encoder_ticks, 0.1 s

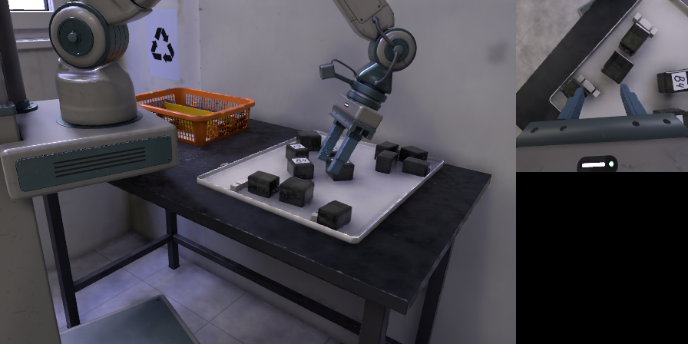R joints 41 46 -3 94 -5 64 -14, 382 -337 103, -37 19 -91, 45 90 0, 59. Torso joints 521. Base. Camera -158 -853 379, 54 75 -38, 82 -58 3
2512,2568,2011,3119,1990,2772,1890,59,521,0,0,2048

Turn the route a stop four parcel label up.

2494,2619,2004,3080,1828,2789,1716,59,521,0,0,2048
